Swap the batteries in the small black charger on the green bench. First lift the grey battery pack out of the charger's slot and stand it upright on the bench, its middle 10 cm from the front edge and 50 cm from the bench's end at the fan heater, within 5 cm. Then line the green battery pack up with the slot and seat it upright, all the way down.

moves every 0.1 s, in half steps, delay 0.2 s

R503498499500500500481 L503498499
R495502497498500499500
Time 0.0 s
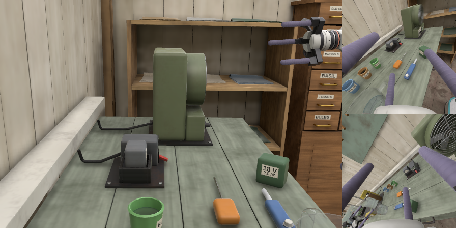C515 R585513517401507488489503599116e704580560 L579541383442511580581504558116e685541262

R484508489498502496500
R463518477496504492500
R443528463492506487500
R429536456490506483500
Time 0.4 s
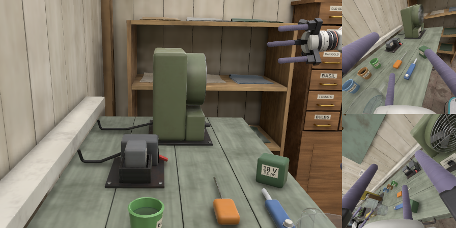C515 R580515514401510490490506599097e701576562 L579541383442511580581504558116e684540262

R424538452490508483500
R424538452490508483500
R425538453491508482500
R427536454491508482500
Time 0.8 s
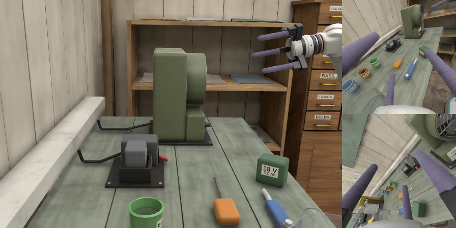C515 R563524504403522494497515599097e688556567 L578541383442511580581504558116e684540262

R426536452490506483500
R426538452490506483500
R424538452490508483500
R422538451490508483500
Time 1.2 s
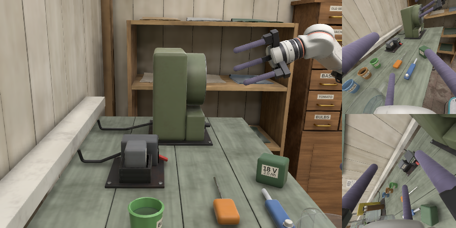C515 R546533494407535497505522597097e671534565 L578541383442511580581504558116e685541262

R423538449488506482500
R425538451488506482500
R424538452490508483500
R423538449490508483500e409470438
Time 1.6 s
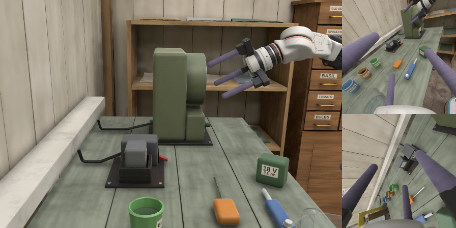C515 R530541484411546498513528595097e657521558 L578541383442511580581504558116e685541262

R423536449488506482500
R424538452488506482500
R422538454490506483500
R423542457490506486500
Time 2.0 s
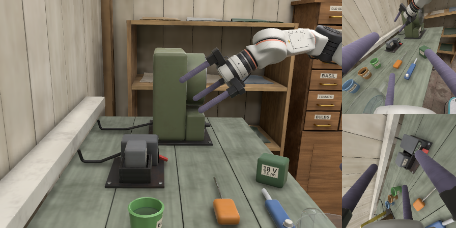C515 R510551472420560499524533591097e633512540 L578541383442511580581504558116e685541262

R425546465491506489500
R428550474494504491500
R430550481496502495500
R442544489497500498500
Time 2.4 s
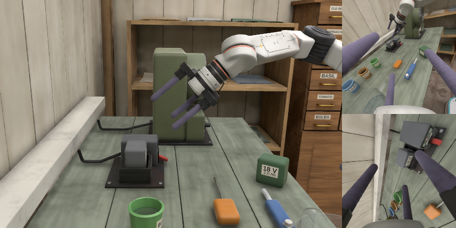C515 R495561464426567499531535588097e621513528 L578542383442511580581504558116e685541262

R461532497
R479518502
R493504503499500502500
hold
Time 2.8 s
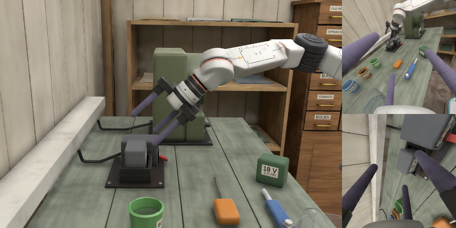C515 R483570462428569499532536588097e612519518 L578542383442511580581504558116e685541262

hold
R502498501
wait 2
R503496502
hold
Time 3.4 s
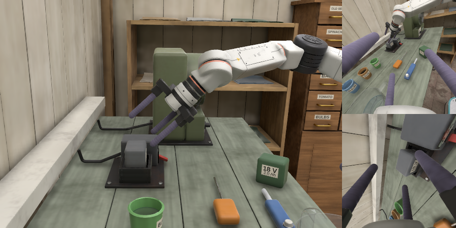C515 R482571462427569498532536587097e611520517 L578541383442511581581504558116e685541262

hold
R503498502
hold
R502498501
R492508502
R478520500
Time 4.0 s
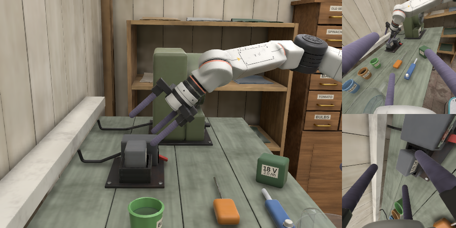C515 R483570462427568498532536587097e611520518 L578541383442511581581504558116e685541262

R465534498
R455542498
R457540499
R466532501
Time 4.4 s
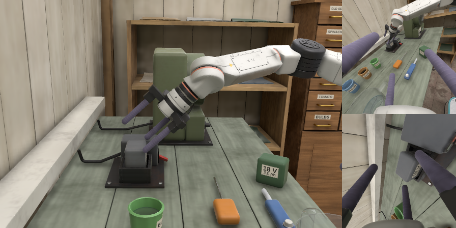C515 R476576462427569498532536587097e608523514 L578541383442511580581504558116e685541262

R473526501
R479520502
R489510502
hold
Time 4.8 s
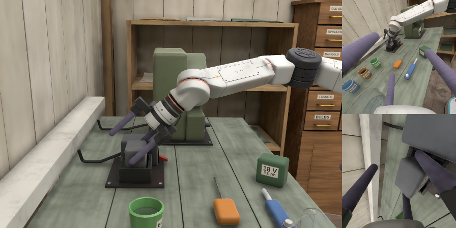C515 R468584462427569498532536587097e603531505 L578541383442511581581504558116e685541262

hold
hold
hold
R502498501
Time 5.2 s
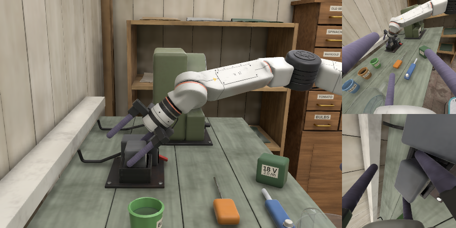C515 R467585461427568498532536587097e603532505 L578541383442511581581504558116e685541262

R502498501500500500460
R503498499500500500460
R504498501500500500460
R503498502500500500490
R503490502500500500490
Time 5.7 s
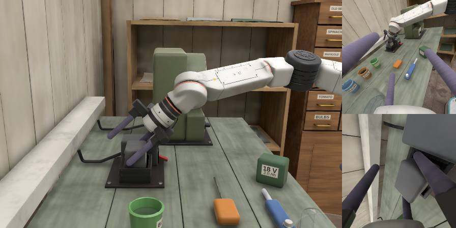C515 R467585461427569498532536587090e603532505 L578541383442511581581504558116e685541262

R502478501500500500490
R504458501
R509440501
R523426506
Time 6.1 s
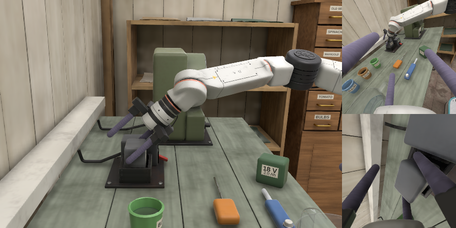C515 R467583461427569498532536587089e603531504 L578542383442511581581504558116e685541262

R543420512
R563432522500498500500
R579458530498496499500
R587482536498496499500
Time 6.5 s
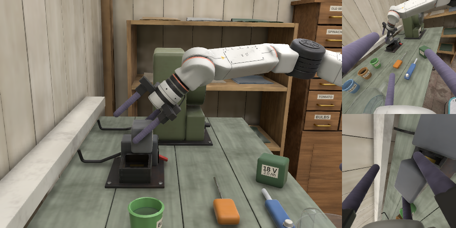C515 R473567463427568498532536588089e606523509 L578541383442511581581504558116e685541262

R592496539500496500500
R595500541501496498500
R596502540499494497500
R598502538
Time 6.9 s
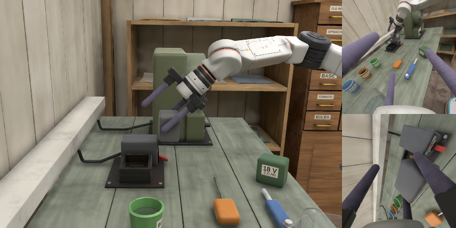C515 R492564471427568496529537588089e619518527 L578541383442511581581504558116e685541262

R598502541499496497500
R598500541501496498500
R598502541500496500500
R598502538499496497500
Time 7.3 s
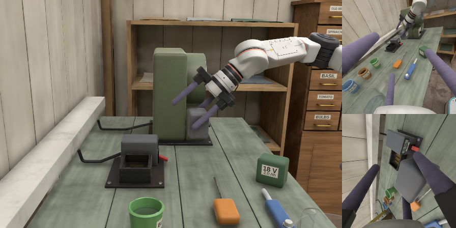C515 R516565481427568493526536590089e639520548 L578541383442511581581504558116e685541262

R596502540499494497500
R596504540
R598506538500496500500
R592512536501496498500
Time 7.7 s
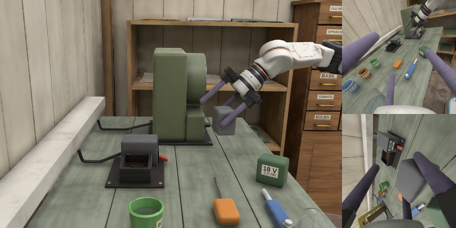C515 R537566490428568491523537590089e658528560 L578541383442511581581504558116e685541262

R579534533501496498500
R563556524
R540570516498498499500
R520572506
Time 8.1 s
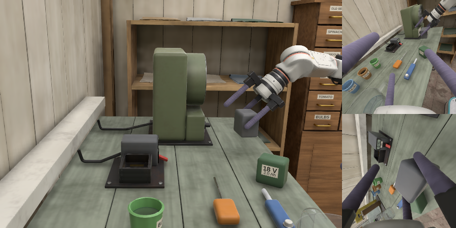C515 R554573497428568489520536591089e675542566 L579541383442511581581504558116e685541262

R509556501
R506532499501500498500
R503512499
R503500499
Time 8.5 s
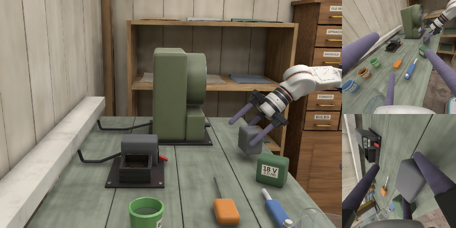C515 R556585498428568488520537591089e678547567 L578541383442511581581504558116e685541262

hold
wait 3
R502494497
hold
hold
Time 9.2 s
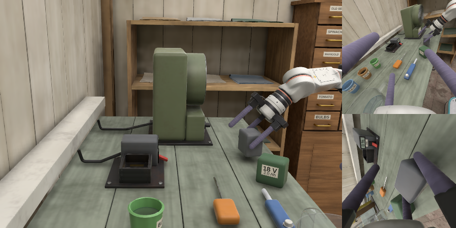C515 R556586497428569488520537591089e678547567 L578541383442511581581504558116e685541262

hold
R504508501
R504520501
R503524499502500501500
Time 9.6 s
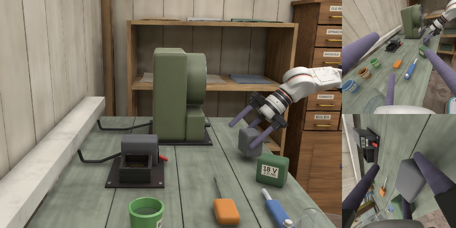C515 R556586497428569488520537591089e678547567 L578541383442511580581504558116e685541262

R503522499
R503512499
hold
hold
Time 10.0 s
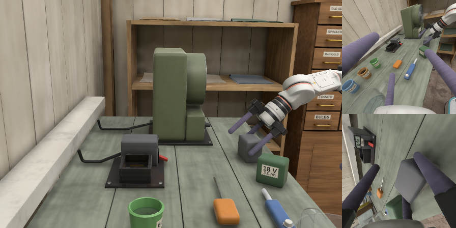C515 R556592497428568489520536591089e678547567 L578541383442511580581504558116e685541262

R503500499500500500515
hold
hold
hold
R506490502
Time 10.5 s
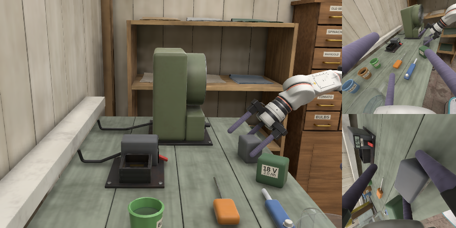C515 R557592497428568489520536591105e678547567 L578541383442511581581504558116e685541262

R515476503
R527454504
R540432506
R547424499500494500500
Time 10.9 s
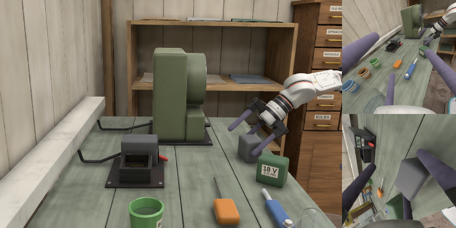C515 R559589498428568489520536591105e682549567 L578541383442511581581504558116e685541262

R549426482500484500500
R537444465501474498500
R522472450501466498500
R511492442501462498500
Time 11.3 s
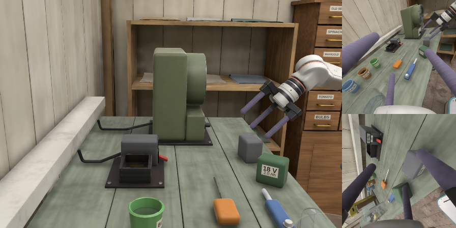C515 R567575497428568485515536592105e687553567 L579541383442511581581504558116e685541262

R509498441498462499500
R511498442498462499500
R513498443500462500500
R513498443500462500500
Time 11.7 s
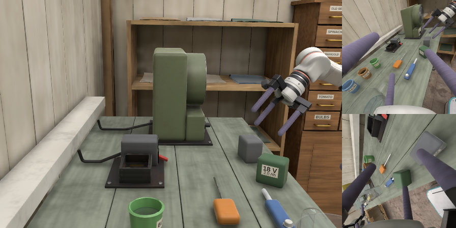C515 R571571483437569464486536592105e683550567 L578541383442511580581504558116e685540262

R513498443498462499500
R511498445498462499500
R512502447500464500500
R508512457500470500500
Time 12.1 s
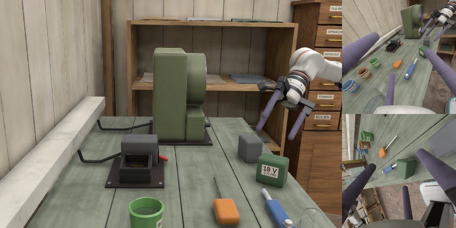C515 R573571472449570449463536586105e679545567 L578541383442511580581504558116e685541262

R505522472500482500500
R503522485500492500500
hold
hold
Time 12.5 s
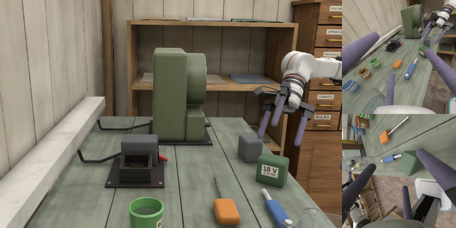C515 R574574463461570440446535576105e672540566 L578541383442511580581504558116e685541262

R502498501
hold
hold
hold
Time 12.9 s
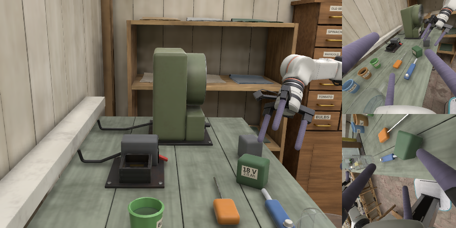C515 R574576462462570439445536575105e672540566 L578541383442511580581504558116e685541262

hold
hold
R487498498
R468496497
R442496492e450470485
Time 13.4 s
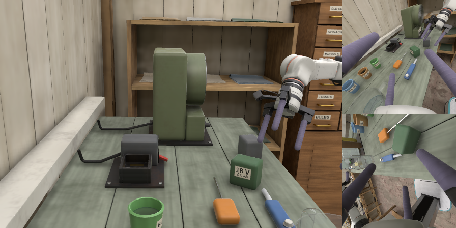C515 R574576462462570439445536576105e671539565 L578541383442511580581504558116e685541262

R424498487500502500500e433468478
R425512478e429470473
R438530470e434476472
R458542466e447484475
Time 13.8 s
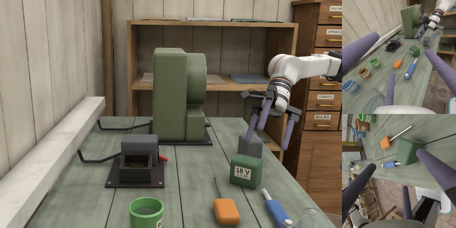C515 R562576460462570440445536576105e661534562 L578541383442511580581504558116e685540262

R475546466
R484542470
R485536475
R489528480
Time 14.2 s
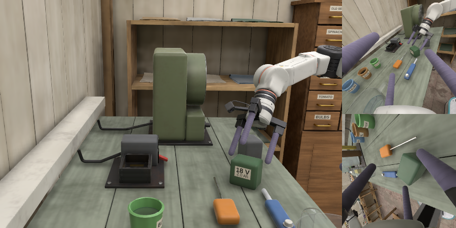C515 R551584453462570440445536576105e649530556 L578541383442511580581504558116e685541262

R493522485
R497512491
hold
hold
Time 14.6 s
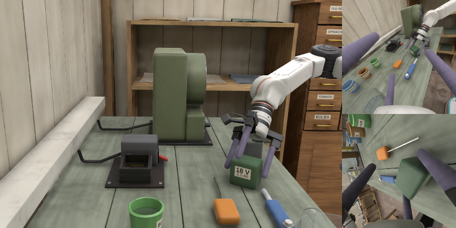C515 R548592448462570440446536576105e643530553 L578541383442511580581504558116e685541262

hold
hold
R502498501500500500460
R502498501500500500460
R502498501500500500460
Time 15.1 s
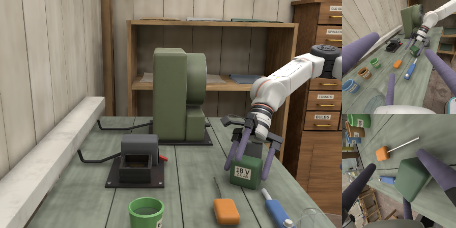C515 R548592448462570440446536576105e643530553 L578541383442511581581504558116e685541262

R502498501500500500460
R502494501500500500490
R503482499500500500490
R500464500500500500490
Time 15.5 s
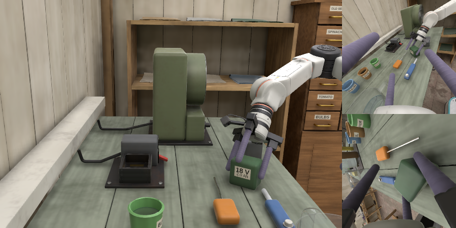C515 R548592448462570440446536576089e643530553 L578541383442511581581504558116e685541262

R499436502500502500500
R493414503500504500500
R475408505500510500500
R451416508500518500500
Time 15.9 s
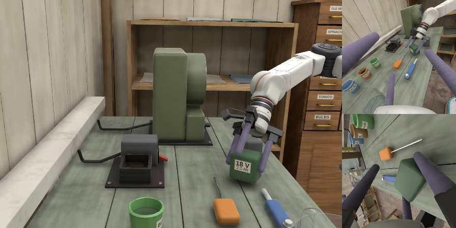C515 R547582448461570440447536577089e644526553 L578541383442511581581504558116e685541262

R427438511500526500500
R412462515501532503500
R408482517501536503500
R407492519502536501500
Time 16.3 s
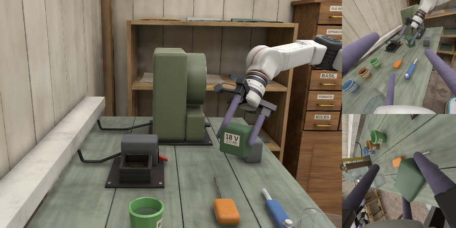C515 R537568450454570445457536582089e641520549 L578541383442511580581504558116e685541262

R409496520500536500500
R409496520499538502500
R408496521501538503500
R409496520502536501500
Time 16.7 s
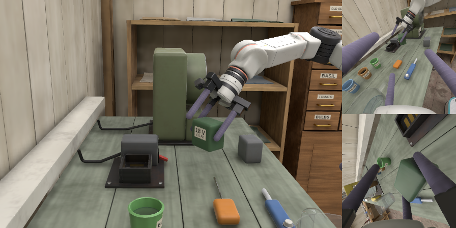C515 R513566454440570461483536592089e629512536 L578541383442511580581504558116e685541262

R409498520502536501500
R409498520502536501500
R409500520502536501500
R410506521502534501500
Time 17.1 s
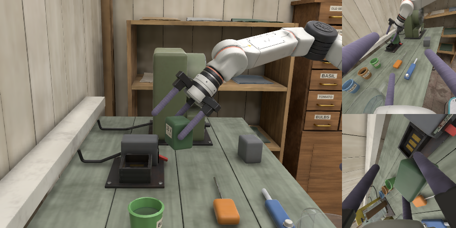C515 R495566457432570477506536593089e621510525 L578541383442511580581504558116e685541262

R418520516501528503500
R430534513499522502500
R453536509500512500500
R477526506502504501500
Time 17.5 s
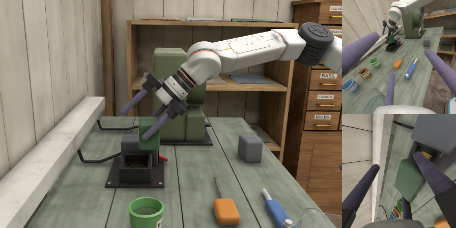C515 R474568461429570494528536589089e609513507 L578542383442511580581504558116e685541262

R494512505
R502502504
hold
hold
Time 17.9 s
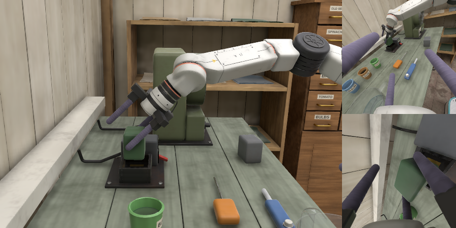C515 R467574462428570498533536587089e604519499 L578541383442511581581504558116e685541262

hold
hold
hold
hold
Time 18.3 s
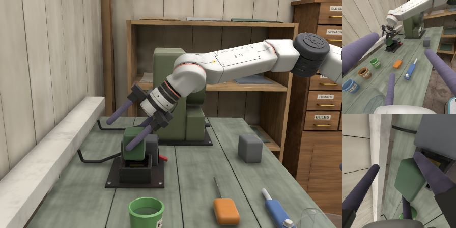C515 R467575462428570498533536587089e604519499 L578541383442511581581504558116e685541262

R505496503
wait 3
R507504500
R510514500
R507522500
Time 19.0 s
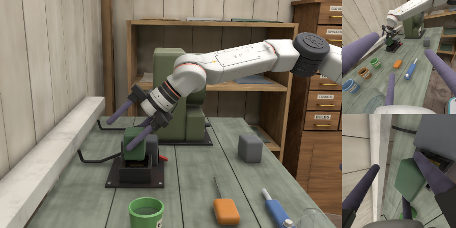C515 R467575462428570498533536587089e604519500 L578541383442511581581504558116e685541262

R504522501498500499500
R504522501
R503520502
R504520501
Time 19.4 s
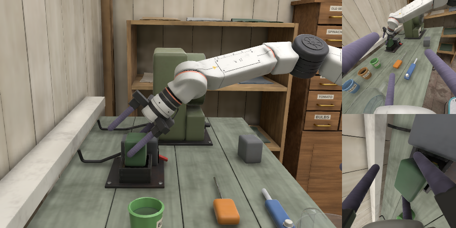C515 R468580462429570498533536587089e604521500 L578542383442511581581504558116e685541262

R504518501
R504508501
hold
hold
